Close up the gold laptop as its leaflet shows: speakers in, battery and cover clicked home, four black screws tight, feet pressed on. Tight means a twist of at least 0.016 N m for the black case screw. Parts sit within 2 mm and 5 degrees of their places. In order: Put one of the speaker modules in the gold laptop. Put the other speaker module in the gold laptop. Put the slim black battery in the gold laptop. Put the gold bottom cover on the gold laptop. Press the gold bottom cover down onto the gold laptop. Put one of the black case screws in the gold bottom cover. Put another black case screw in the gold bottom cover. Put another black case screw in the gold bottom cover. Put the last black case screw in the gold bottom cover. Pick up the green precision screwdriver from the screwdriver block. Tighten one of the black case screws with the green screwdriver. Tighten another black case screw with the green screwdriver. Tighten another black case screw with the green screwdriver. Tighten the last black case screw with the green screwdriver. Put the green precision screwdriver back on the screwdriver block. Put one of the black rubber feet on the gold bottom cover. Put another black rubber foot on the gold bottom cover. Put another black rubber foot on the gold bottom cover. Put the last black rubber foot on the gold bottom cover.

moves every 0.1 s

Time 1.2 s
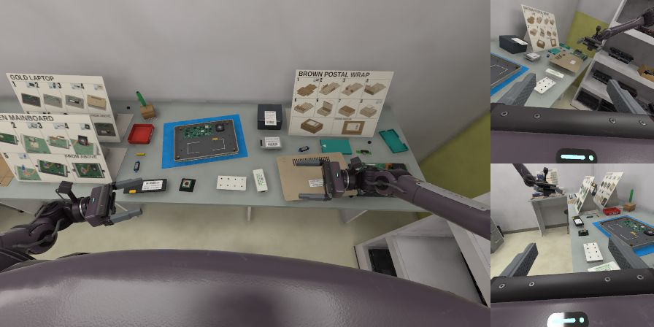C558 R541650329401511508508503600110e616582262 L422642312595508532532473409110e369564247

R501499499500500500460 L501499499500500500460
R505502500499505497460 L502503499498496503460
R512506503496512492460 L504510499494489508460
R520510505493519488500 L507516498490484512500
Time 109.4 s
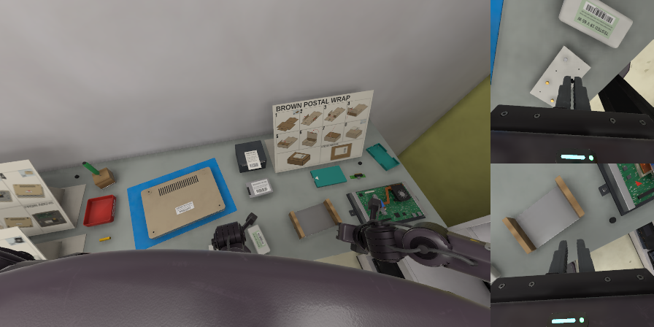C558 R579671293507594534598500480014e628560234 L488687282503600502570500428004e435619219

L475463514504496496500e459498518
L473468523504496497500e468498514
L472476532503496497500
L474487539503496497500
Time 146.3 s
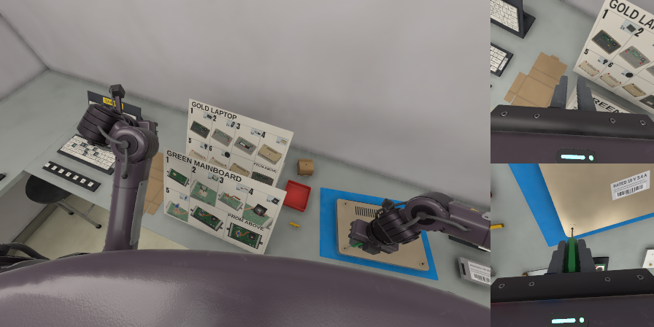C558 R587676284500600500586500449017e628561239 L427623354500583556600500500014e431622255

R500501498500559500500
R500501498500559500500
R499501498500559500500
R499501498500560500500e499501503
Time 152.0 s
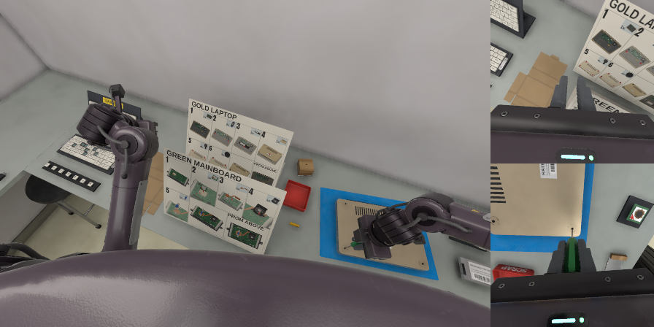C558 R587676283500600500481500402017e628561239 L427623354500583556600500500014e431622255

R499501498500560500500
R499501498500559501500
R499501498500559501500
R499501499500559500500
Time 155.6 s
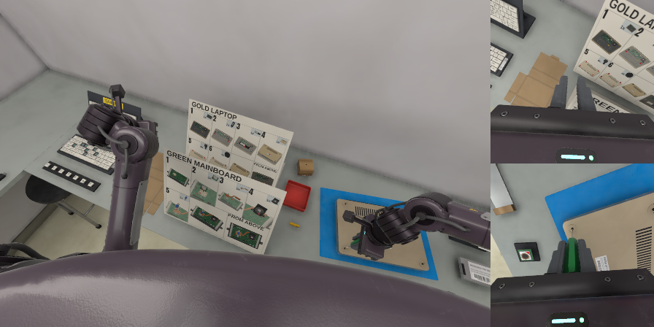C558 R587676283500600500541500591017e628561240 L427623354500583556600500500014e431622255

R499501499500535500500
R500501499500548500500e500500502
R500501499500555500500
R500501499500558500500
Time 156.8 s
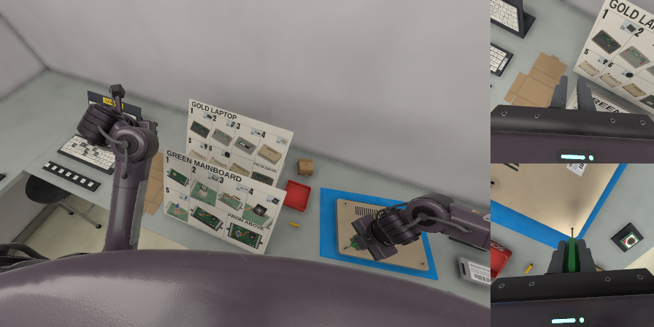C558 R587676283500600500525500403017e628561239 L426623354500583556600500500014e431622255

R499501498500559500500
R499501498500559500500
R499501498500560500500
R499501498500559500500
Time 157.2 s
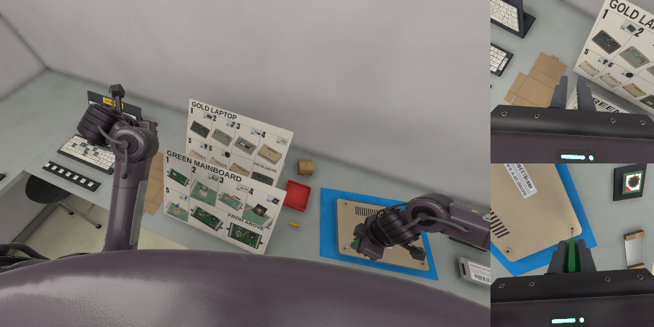C558 R587676283500600500440500420017e628562238 L427623354500583556600500500014e431622255

R499501499500559500500
R499501499500559500500
R499501499500559500500
R499501499500560500500
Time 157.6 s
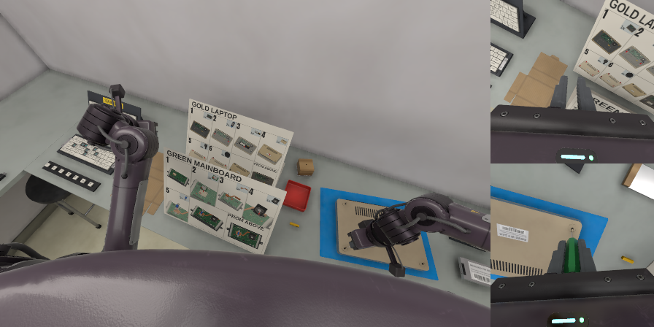C558 R587676283500600500400500496017e628562238 L427623354500583556600500500014e431622255

R499501499500556500500
R499501499500534500500
R499501499500512500500
hold
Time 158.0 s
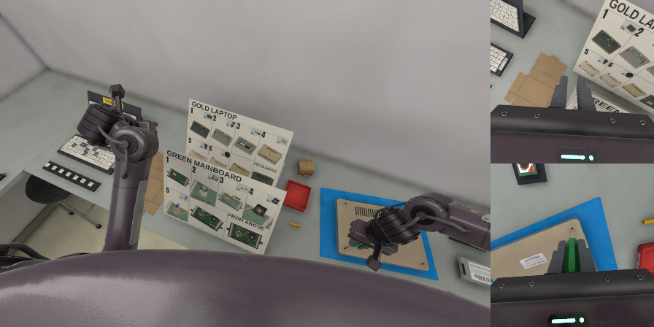C558 R587676283500600500412500547017e628563238 L427623354500583556600500500014e431622255

hold
R499499499
R499496499500497500500
R500496498500476500500
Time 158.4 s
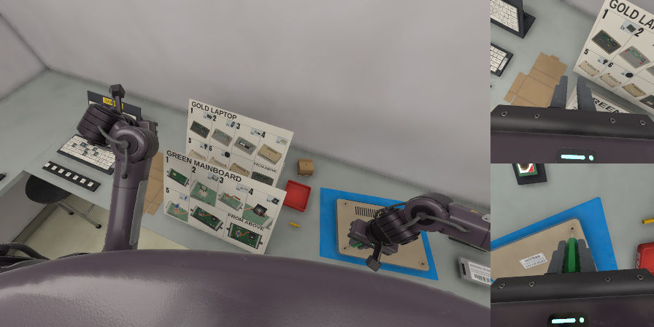C558 R587675283500600500411500546017e628563238 L426623354500583556600500500014e431622255

R500498498500453500500
R499499499500444500500e500498504
R500499500500443500500
R500499500500442500500
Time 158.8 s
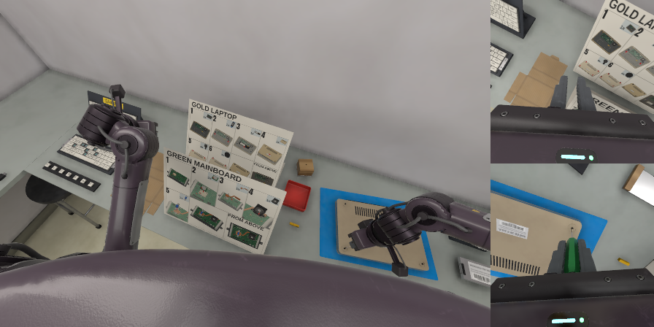C558 R587675283500600500405500468017e628562238 L426623354500583556600500500014e431622255

R500500499500442500500
R500499500501442500500
R500499500500442500500
R499499499500442500500
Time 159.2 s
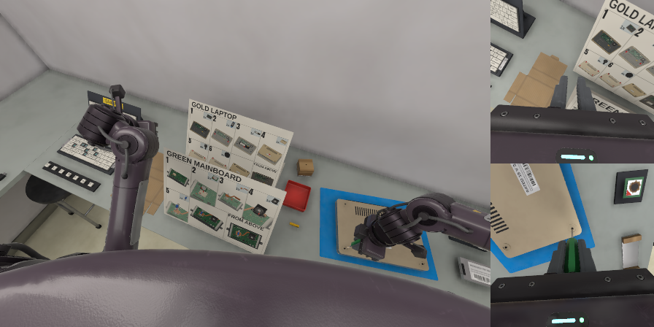C558 R587675283500600500465500406017e628562238 L426623354500583556600500500014e431622255

R499499500500442500500
R499499500500442500500
R499499500500442500500
R499499500501442500500
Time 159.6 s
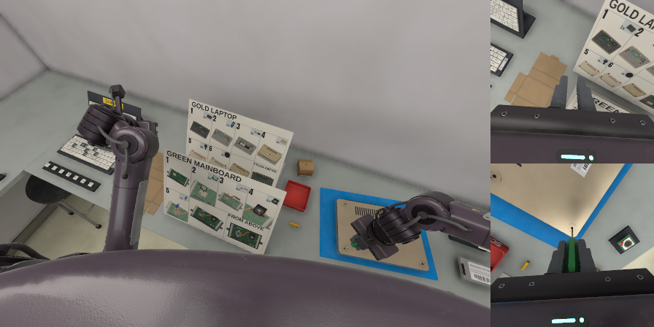C558 R587675283500600500552500414017e628562238 L426623354500583556600500500014e431622255

R499499499501442500500e499498504
R499499499500442500500
R498499500500442500500
R498500499500442500500
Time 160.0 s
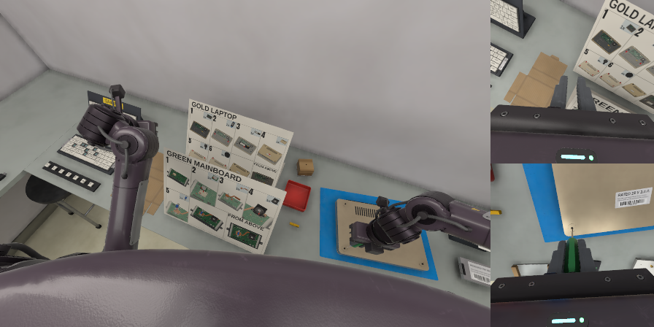C558 R587675283500600500599500487017e628561239 L426623354500583556600500500014e431622255

R498500499500442500500
R499499499500442500500
R499499498500444500500
R499500498500450500500
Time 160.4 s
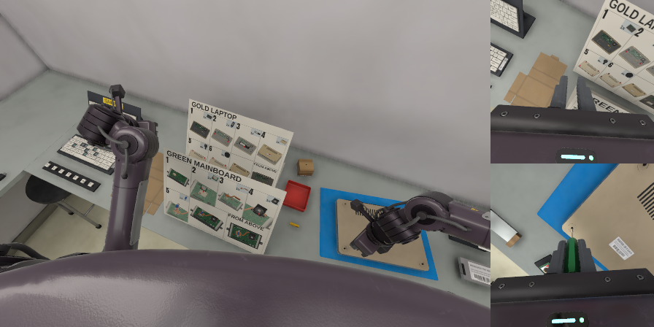C558 R587675283500600500573500568017e628561239 L426623354500583556600500500014e431622255

R499501499500460500500
R499502499500477500500
R499502499500492500500
hold
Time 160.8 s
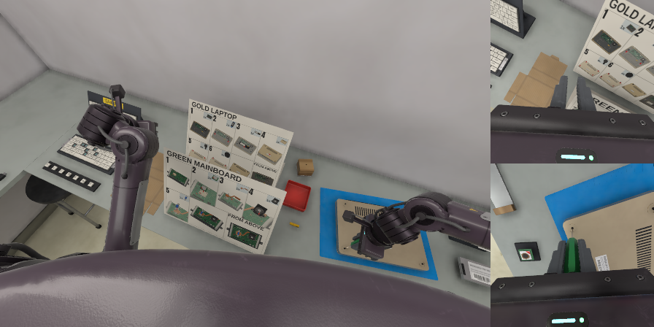C558 R587676283500600500542500591017e628561240 L427623354500583556600500500014e432622255

hold
hold
hold
R499501499500509500500
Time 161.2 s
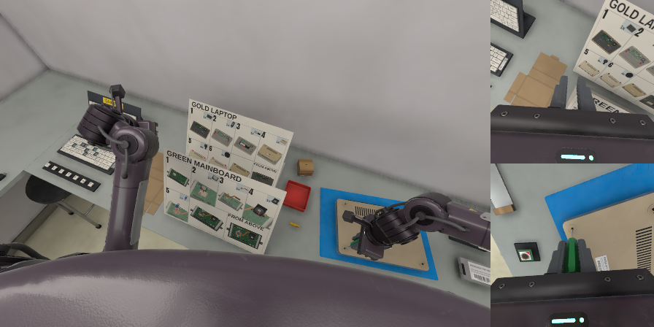C558 R587676283500600500542500591017e628561240 L427623354500583556600500500014e431622255

R500501499500521500500
R500501499500538500500
R500501499500552500500
R500501499500558500500e500500502
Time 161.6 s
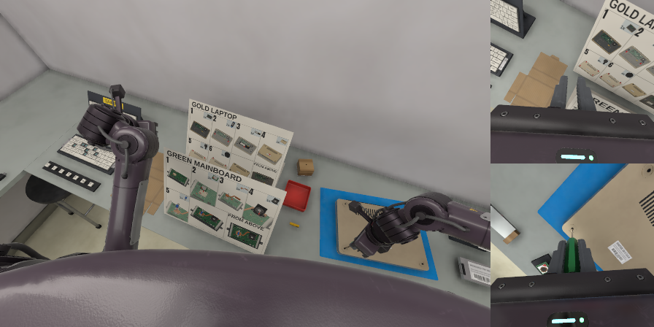C558 R587676284500600500582500557017e628562239 L427623354500583556600500500014e431622255

R500501499500559500500
R500501499500559500500
R500501499500559500500
R500501498500559500500
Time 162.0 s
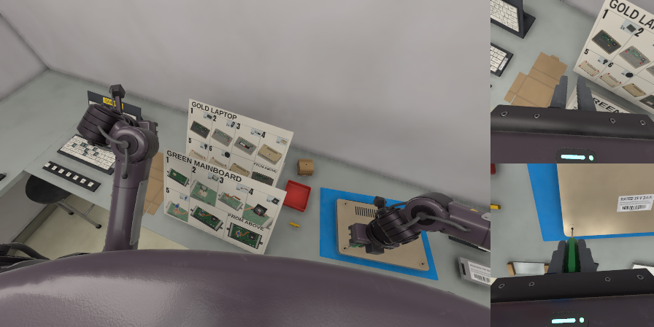C558 R587676284500600500596500472017e628561239 L427623354500583556600500500014e431622255

R500501498500555500500
R499501499500535500500
R499501499
hold
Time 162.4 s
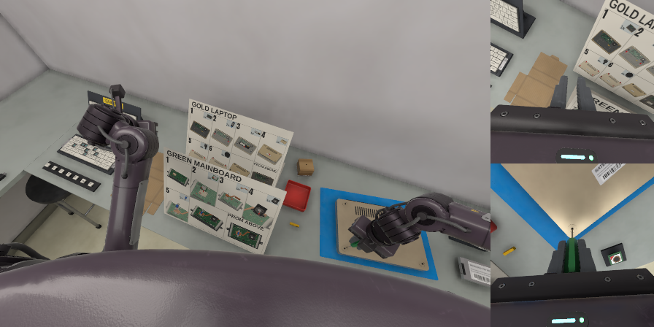C558 R587676284500600500569500428017e628562239 L427623354500583556600500500014e431622255

R499501499500501500500
hold
hold
hold
R499501499500518500500
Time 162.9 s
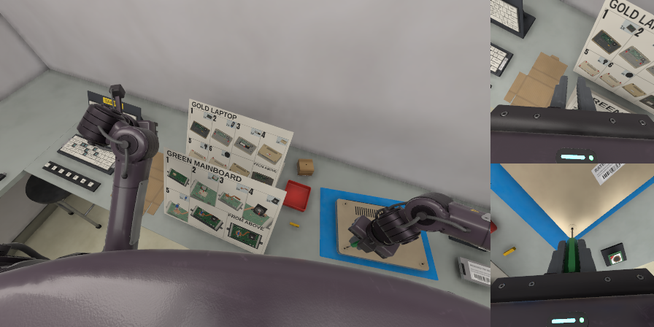C558 R587676284500600500566500425017e628562239 L427623354500583556600500500014e431622255

R500501498500533500500
R500501498500524500500
hold
R499501499
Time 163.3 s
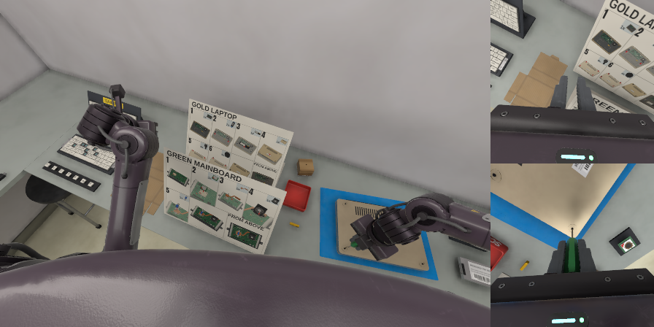C558 R587676283500600500543500410017e628562238 L427623354500583556600500500014e431622255

hold
R499501499500504500500
R499501498500518500500
R500501498500530500500
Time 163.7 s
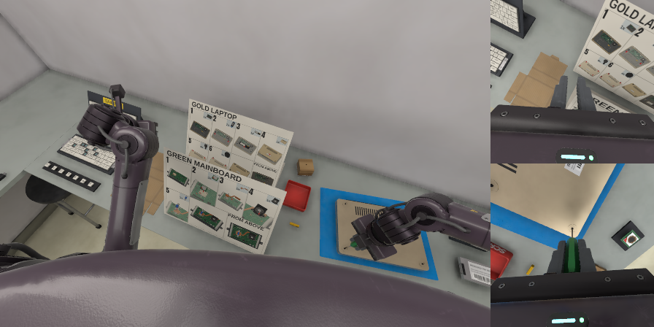C558 R587676283500600500528500404017e628562238 L427623354500583556600500500014e431622255

R500501499500523500500
R500501499500511500500
hold
hold
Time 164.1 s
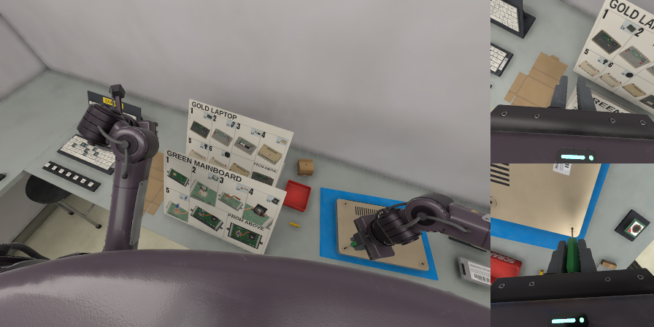C558 R587676283500600500515500401017e628562238 L427623354500583556600500500014e431622255

R500501499500497500500
R500500499500493500500
R500500499500495500500
R499500499500498500500
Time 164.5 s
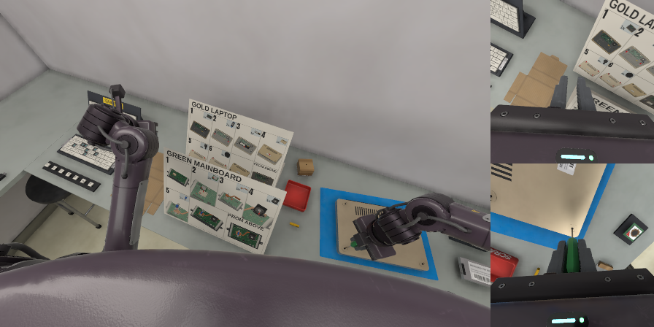C558 R587676283500600500522500402017e628562238 L427623354500583556600500500014e431622255

hold
hold
R499499499
R500496499
R501487499500498500500
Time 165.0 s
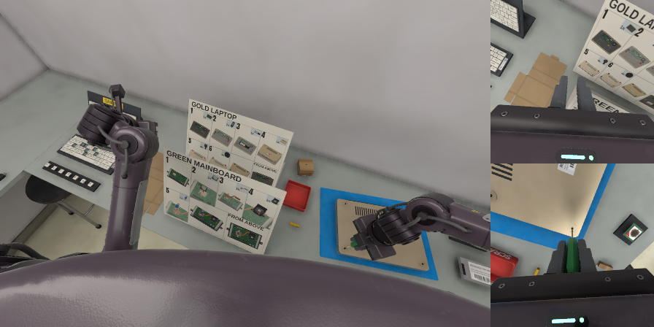C558 R587676283500600500522500402017e628562238 L426623354500583556600500500014e431622255

R504480498500495500500
R514479495500484500500
R527481494500473500500
R536488492500468500500
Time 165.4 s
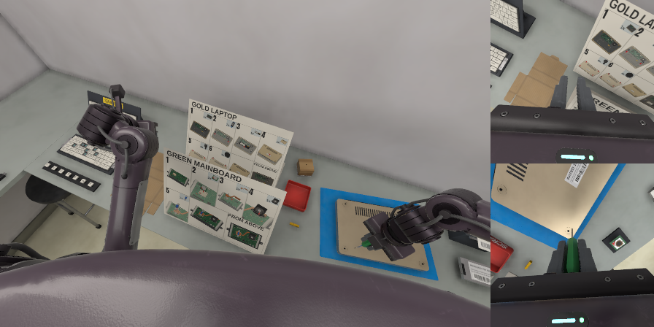C558 R594667282500600500545500411017e629554232 L427623354500583556600500500014e431622255

R541496491500467500500
R542500491500467500500
R542500491500468500500
R542499491501468500500
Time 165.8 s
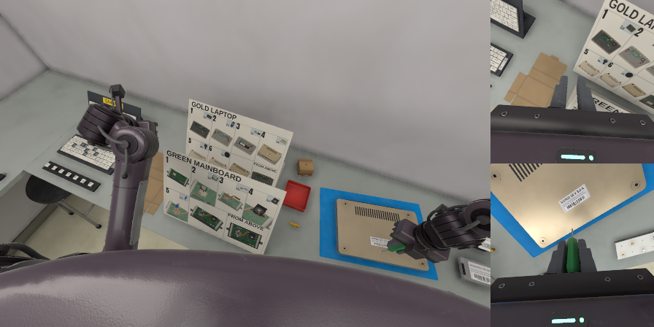C558 R613666278500600499582500443017e629547225 L426623354500583556600500500014e431622255

R541498491501467499500e499492489
R541498490500467499500e499497491
R542499491500467500500
R542500491500467500500
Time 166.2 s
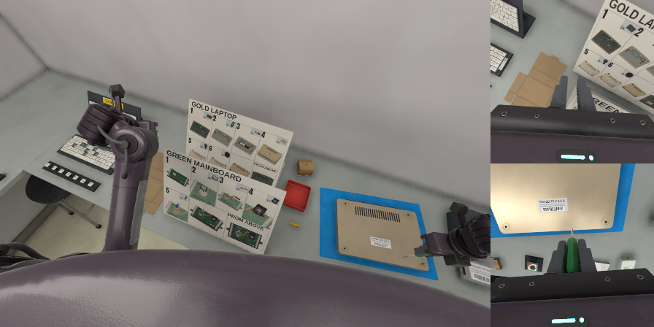C558 R632666275500600500600500490017e628544221 L426623354500583556600500500014e431622255

R540500491500468500500
R535501492500471500500
R528504493500475499500
R517506496501483499500
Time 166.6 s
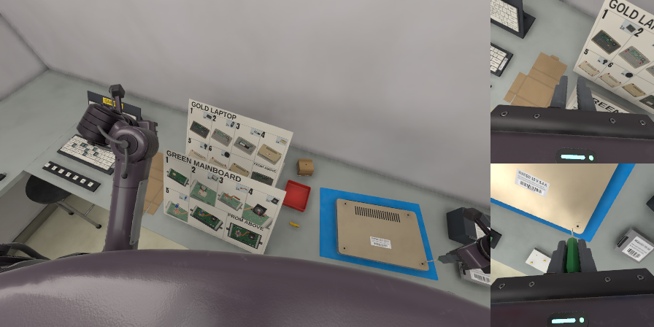C558 R648668271500600500594500534017e628544222 L426623354500583556600500500014e431622255

R508506497500490500500
R502503498500495500500
hold
R499499499
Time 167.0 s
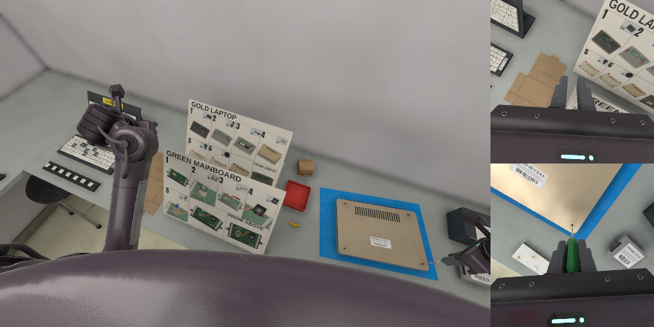C558 R651670271500600500590500543017e628545223 L426623354500583556600500500014e431622255

hold
R499500499
R498506500500499500500
R498511500
R499510499
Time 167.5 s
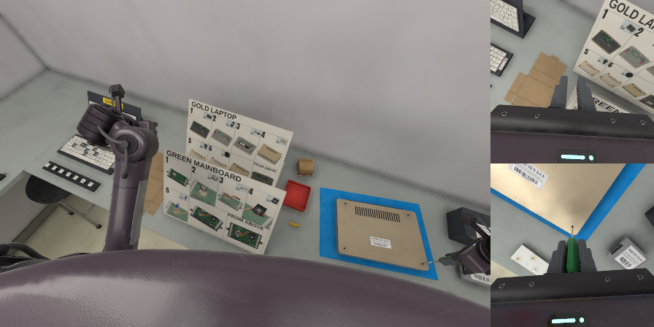C558 R650672271500600500590500544017e629547225 L426623354500583556600500500014e431622255

R499507499
R499504499
hold
hold
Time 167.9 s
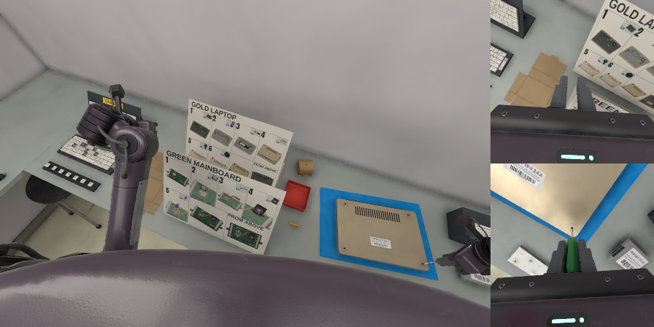C558 R650675271500600500590500544017e629549226 L426623354500583556600500500014e431622255

hold
R499499499
hold
R498500499
R498501499
R499501499
R499501499
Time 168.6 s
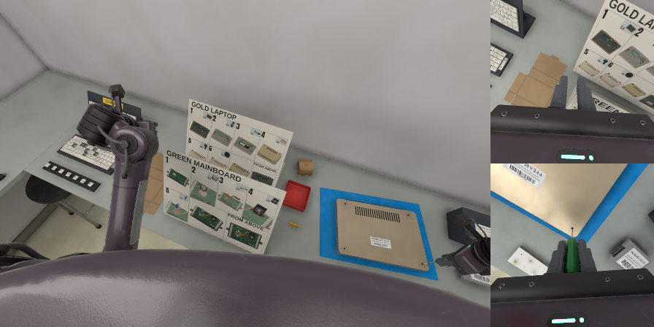C558 R650675271500600500590500544017e629549226 L426623354500583556600500500014e431622255

hold
hold
R499501499500525500500
R499501499500550500500
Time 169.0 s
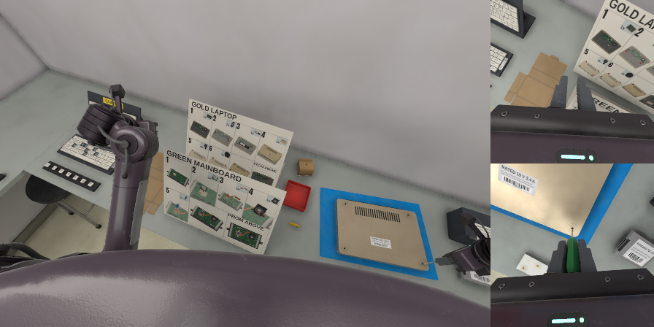C558 R651675271500600500598500519017e629549226 L426623354500583556600500500014e431622255

R499501499500558500500
R499502499500558500500
R499502499500558500500
R499502499500559500500
